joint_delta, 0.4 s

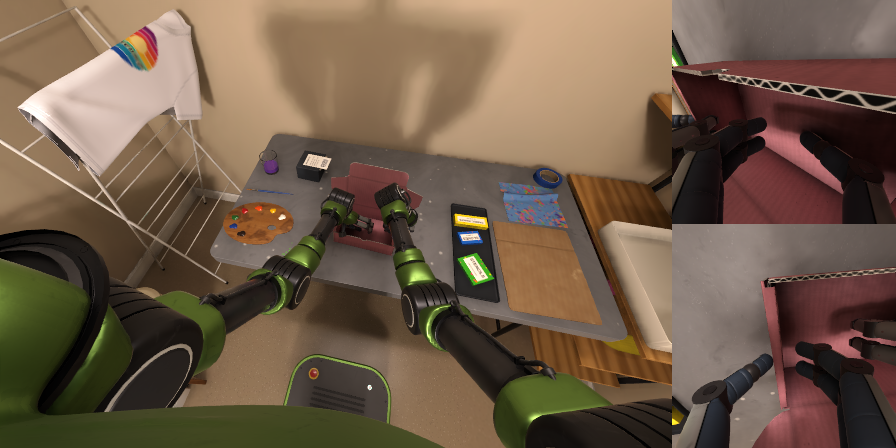R joints -18 30 60 -38 -94 -66, 657 -102 833, 20 5 -98, 5 100 6, 24, tips 0 -21 146, 12 21 147, -12 20 146. L joints -12 28 55 -4 -69 -81, 660 20 793, 15 -64 -76, 21 77 -60, 36, tips 0 26 145, 12 -27 146, -12 -28 146. Torso joints 656. Base. Camera 100 16 1650, 54 11 -83, 21 -98 0

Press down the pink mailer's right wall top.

R504547350510564542501t500500500i500499500m500501500 L500506473506518498523t500523502i500500500m500500500 B500500500
